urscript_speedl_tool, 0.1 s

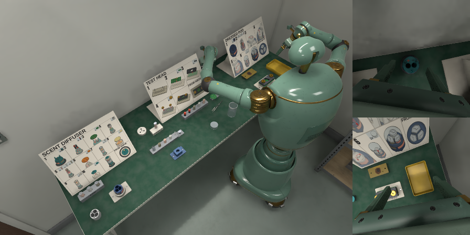R 692 1043 1353, -19 94 28, 83 0 56, 110. L 149 1164 1364, -12 90 41, 96 0 28, 80. Base. Camera 2090, -4 79 61, 100 6 0

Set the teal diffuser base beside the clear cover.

speedl(in_tool([0.000, 0.000, 0.000, 0.00, 0.00, 0.00]), a=5) # right
rq_move(0) # right
speedl(in_tool([-0.020, -0.004, 0.082, 0.00, 0.00, 0.00]), a=5) # left
rq_move(70) # left
set_base([0.000, 0.000, 0.00])
